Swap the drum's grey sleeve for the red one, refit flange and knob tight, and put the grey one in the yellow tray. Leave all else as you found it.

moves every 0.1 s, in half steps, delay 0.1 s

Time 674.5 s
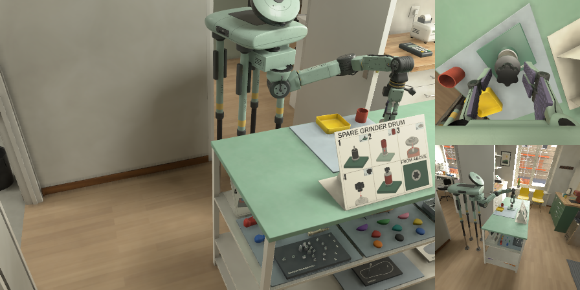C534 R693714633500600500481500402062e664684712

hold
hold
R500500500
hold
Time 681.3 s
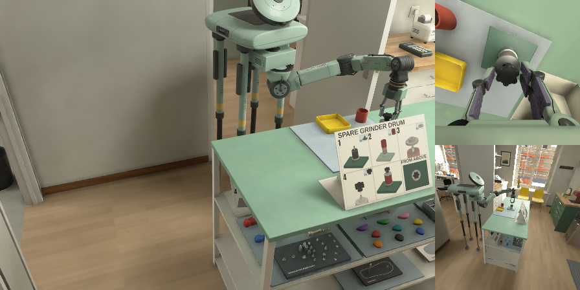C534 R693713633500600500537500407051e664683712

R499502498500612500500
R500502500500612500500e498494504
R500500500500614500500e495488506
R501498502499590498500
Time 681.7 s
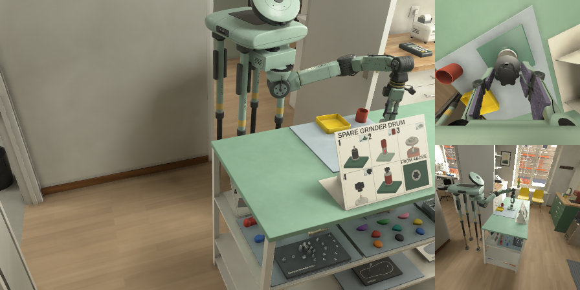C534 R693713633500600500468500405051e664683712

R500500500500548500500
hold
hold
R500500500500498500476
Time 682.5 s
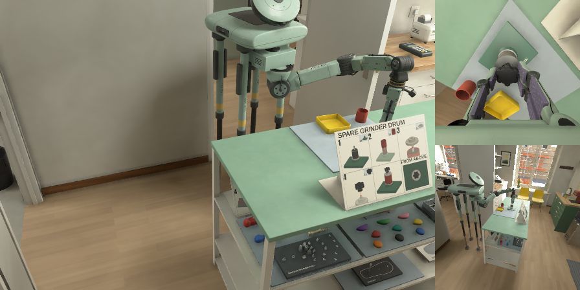C534 R693713633500600500449500414039e664684712

hold
hold
hold
R500500500500476500500
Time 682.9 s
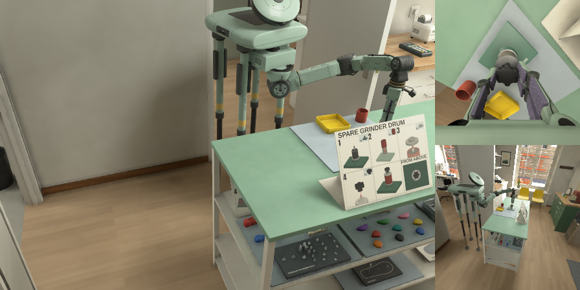C534 R693713633500600500449500414038e664684712

R500500500500432500500e495488506
R500500500500400500500
R500500500500388500500e494482505
R500500500500386500500
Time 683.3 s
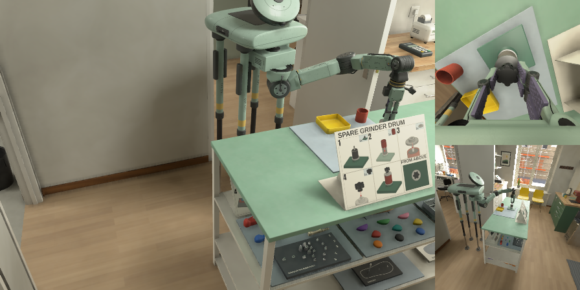C534 R693713633500600500507500400038e663681713

R500500500500384500500e492480506
R500498500500386500500
R500498500500388500500e489478506
R500498500500386500500
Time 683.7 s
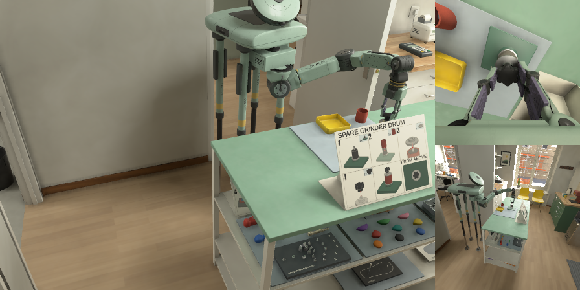C534 R693713633500600500584500446038e661677713

R500498500500386500500e488476504
R500498500500386500500
R500498500500384500500
R500498500500386500500e498498501
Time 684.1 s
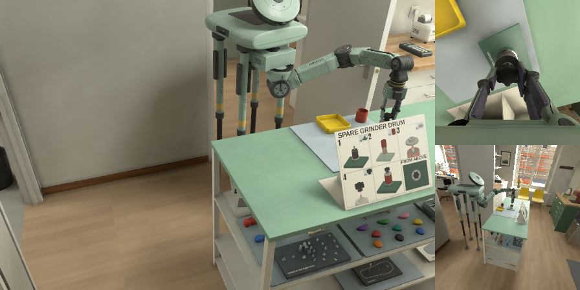C534 R693713633500600500599500514038e660673714

R500498500500384500500
R500498500500386500500e500502500
R500498500500384500500
R500496500500386500500
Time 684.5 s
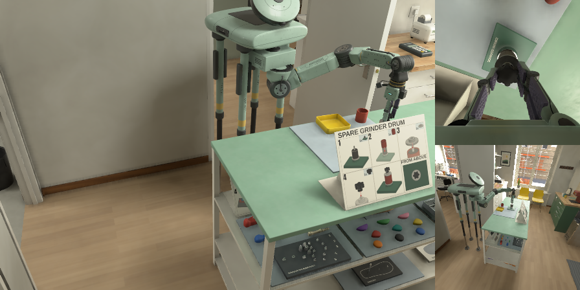C534 R693713633500600500557500582038e659673714

R500496500500388500500e501504502
R500496500500384500500
R500496500500386500500
R500496500500384500500e500500500
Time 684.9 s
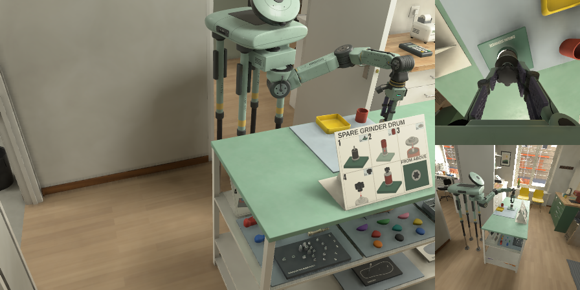C534 R693713633500600500470500595038e659673714

R500496500500388500500
R500496500500386500500e500502500
R500496500500386500500
R500496500500386500500
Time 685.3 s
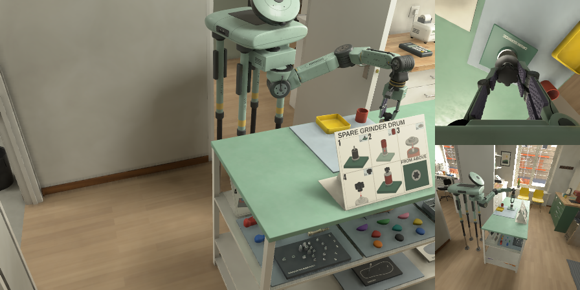C534 R693713633500600500415500553038e659673714

R500496500500384500500
R500494500500412500500
R500496500500452500500
hold
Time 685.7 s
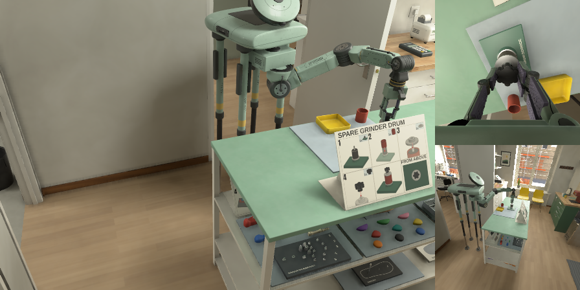C534 R693713633500600500400500494038e658671714

hold
hold
R500496500500500500513
hold
hold
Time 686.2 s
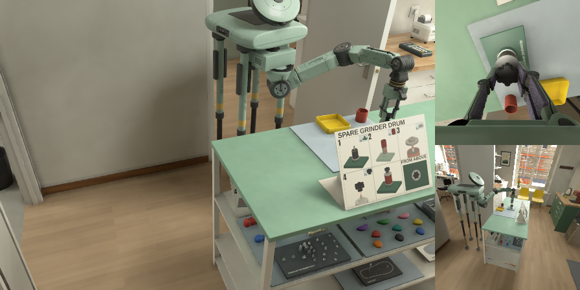C534 R693712633500600500400500493040e658671714

hold
hold
hold
R498500501500524500500
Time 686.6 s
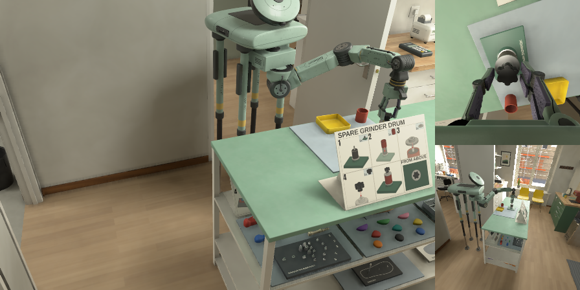C534 R693712633500600500400500494051e658671713

R500500500500568500500e504510505
R500500500500600500500
R500500500500612500500
R500502500500614500500e510522500
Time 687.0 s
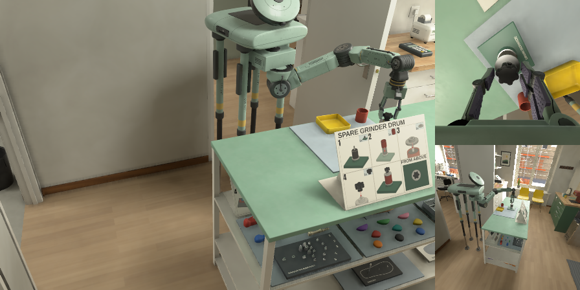C534 R693712633500600500414500551051e660675714

R500502500500614500500
R500500500500612500500e508518497
R500502500500612500500
R500502500500614500500e508516497
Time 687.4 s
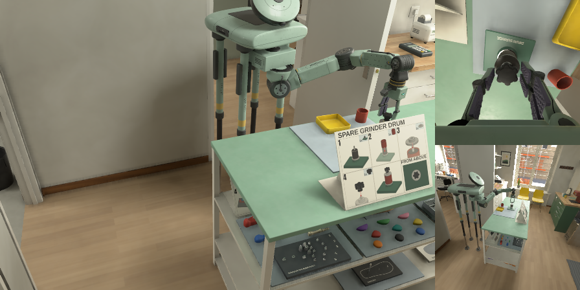C534 R693712633500600500467500595051e662679713

R500502500500614500500
R500500500500614500500
R499500498500612500500e505516496
R499500498500612500500
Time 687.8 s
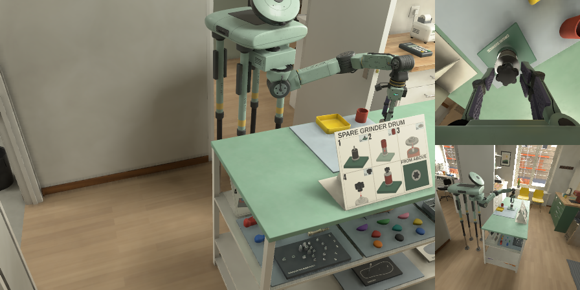C534 R693713633500600500555500583051e663683712

R500500500500612500500e503510498
R500502500500610500500
R501502502499612498500e498492504
R500502500499612498500e496490505
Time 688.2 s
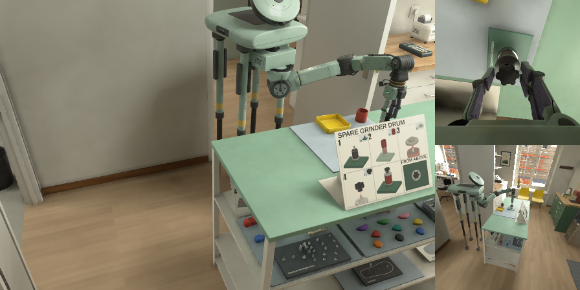C534 R693713633499600500596501528051e664684712

R501498502502612499500
R499500498502612499500e502506496
R499502498500614500500e497492502
R500500500500612500500e496492505
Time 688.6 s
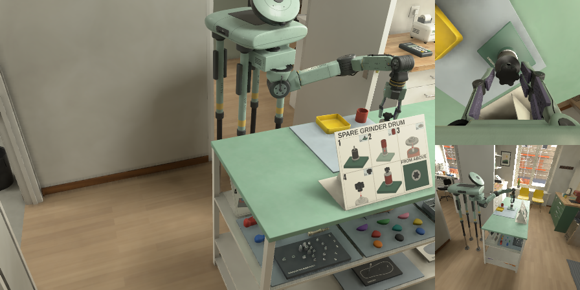C534 R693713632500600500587500450051e664683712

R501500502500614500500
R500500500500614500500e505512496
R500502500500612500500e498494501
R500500500500612500500e495488504
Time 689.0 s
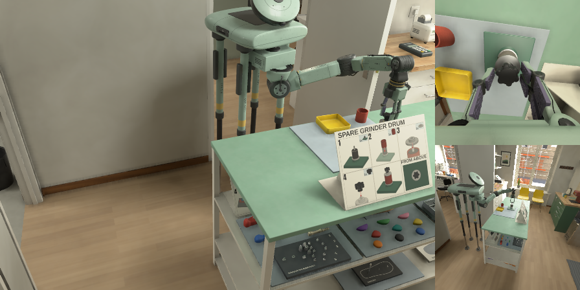C534 R693713633500600500514500401051e664684712

R500500500500614500500
R500502500500588500500e503508500
R500502500500546500500
hold
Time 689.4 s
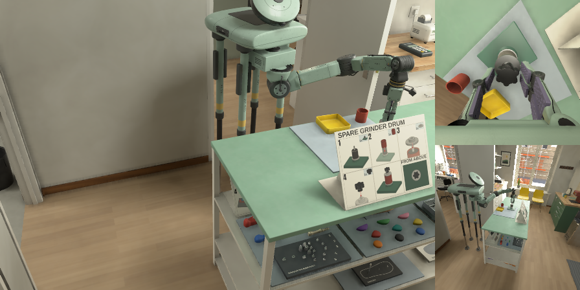C534 R693713633500600500456500410051e664684712

hold
R500500500500500500476
hold
hold
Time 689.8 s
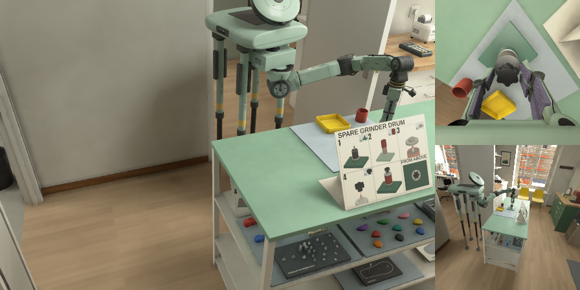C534 R693713633500600500455500411042e664684712

hold
hold
hold
hold
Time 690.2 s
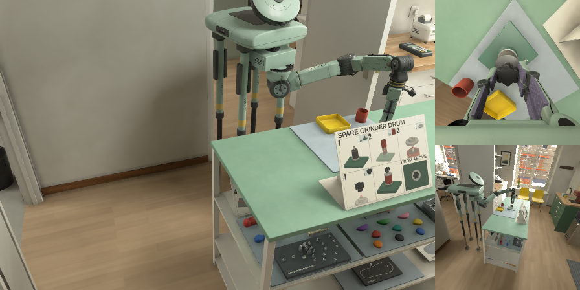C534 R693713633500600500455500411038e664684712

hold
R502500499500476500500
R502500499500434500500
R500500500500402500500e495486504
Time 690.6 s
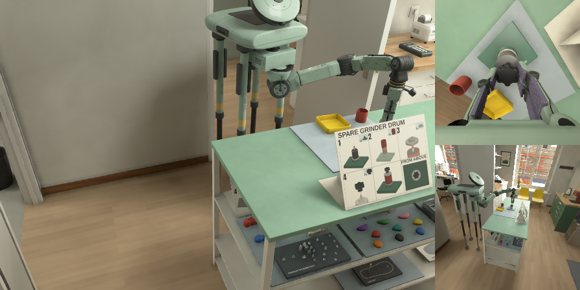C534 R693713633500600500474500403038e664684712

R500500500500388500500
R500500500500386500500e492480506
R501498502500388500500
R501498502500388500500e492480503
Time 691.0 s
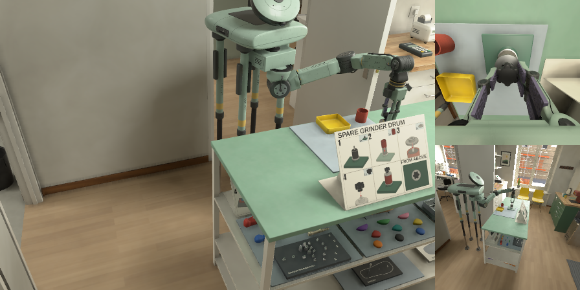C534 R693713633500600500560500420038e663680713

R501498502500388500500
R501498502500388500500e491478504
R501498502500388500500
R500498503500386500500e490476503
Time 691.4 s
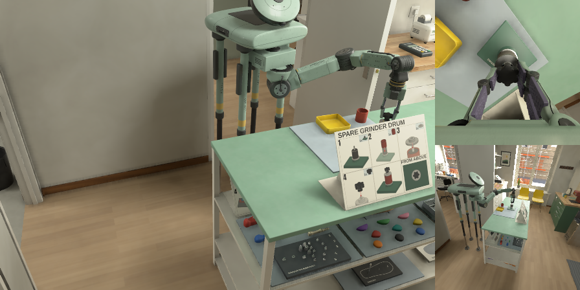C534 R693713632500600500599500488038e661676713

R500498503500386500500
R500498503500388500500
R500498503500388500500e498496501
R500498503500388500500
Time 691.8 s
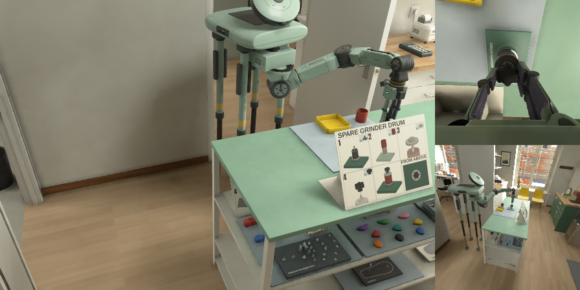C534 R693713632500600500578500562038e660674714

R498496501500388500500e502502499
R498496501500386500500
R498496501500386500500
R498496501500386500500e500502500
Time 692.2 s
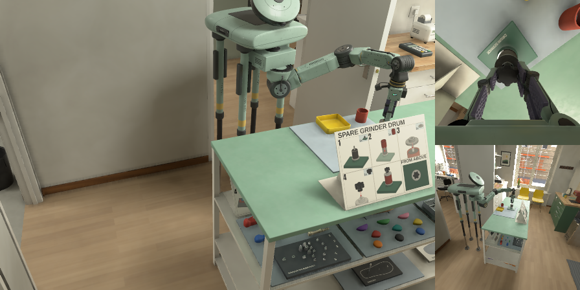C534 R693713633500600500518500598038e659673714

R498496501500388500500
R498496501500386500500
R497496500500388500500e500498500
R497496500500386500500
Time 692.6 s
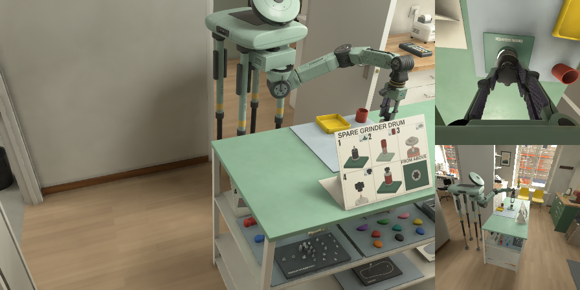C534 R693713633500600500442500582038e659673714

R497496500500388500500
R499496498500388500500e489480498
R499494498500388500500
R499494498500412500500
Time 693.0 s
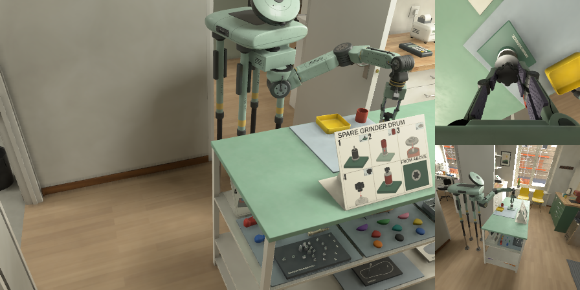C534 R693713633500600500401500514038e658670714

R499494498500456500500
hold
hold
hold
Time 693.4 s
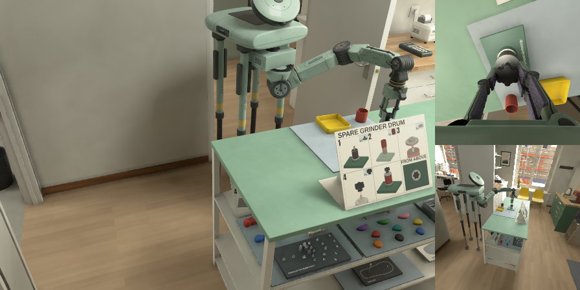C534 R693713633500600500400500495038e658670714

R499496498500500500513
hold
hold
hold
hold
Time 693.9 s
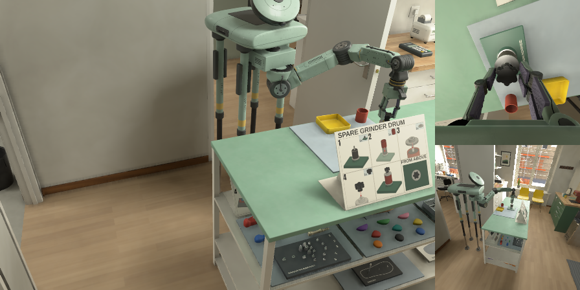C534 R693712633500600500400500495051e657669714

R501500502
R501500502500526500500e500500503
R500500500500568500500
R500500500500600500500e510518500
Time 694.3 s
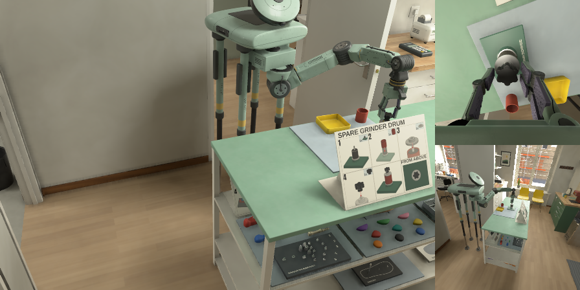C534 R693712633500600500400500507051e658670714

R500502500500610500500
R500502500500612500500e510522500
R500500500500614500500
R500500500500614500500e511520494
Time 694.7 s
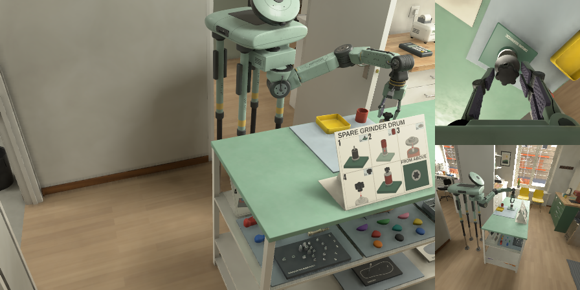C534 R693712633500600500442500581051e660675714

R500500500500614500500
R500502500500612500500e509518496
R500502500500612500500
R500500500502614499500e506514495
